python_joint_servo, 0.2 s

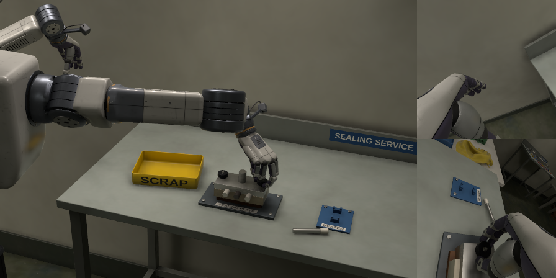R joints 41 92 -62 96 63 -95 135, 327 -657 84, 0 0 -100, -60 -80 0, 22, tips 15 28 124, 24 66 125, 6 65 125, -10 40 62, -21 39 57. L joints 75 11 -61 88 38 -98 59, 625 -9 251, 0 0 -100, -100 0 0, 96, tips 15 12 123, 21 -106 124, 4 -106 125, -13 -107 122, -28 -104 102. Torso joints 741. Base. Camera -1049 -684 888, 89 12 -45, 14 -99 3
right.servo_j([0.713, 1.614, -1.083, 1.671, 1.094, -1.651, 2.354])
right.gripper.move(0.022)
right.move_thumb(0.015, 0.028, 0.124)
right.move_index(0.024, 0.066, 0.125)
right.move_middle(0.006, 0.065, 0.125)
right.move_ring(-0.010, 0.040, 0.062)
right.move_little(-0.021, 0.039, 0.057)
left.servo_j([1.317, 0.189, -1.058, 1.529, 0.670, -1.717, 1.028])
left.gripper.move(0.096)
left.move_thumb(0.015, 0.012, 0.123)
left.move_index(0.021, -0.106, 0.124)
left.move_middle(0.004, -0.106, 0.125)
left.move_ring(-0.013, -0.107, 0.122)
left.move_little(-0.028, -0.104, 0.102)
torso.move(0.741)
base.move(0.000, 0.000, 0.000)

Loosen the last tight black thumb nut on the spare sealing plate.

right.servo_j([0.679, 1.689, -1.111, 1.767, 1.018, -1.489, 2.204])
right.gripper.move(0.007)
right.move_thumb(0.017, 0.047, 0.118)
right.move_index(0.022, 0.056, 0.122)
right.move_middle(0.005, 0.057, 0.122)
right.move_ring(-0.010, 0.040, 0.059)
right.move_little(-0.021, 0.039, 0.055)
left.servo_j([1.317, 0.189, -1.058, 1.528, 0.670, -1.717, 1.027])
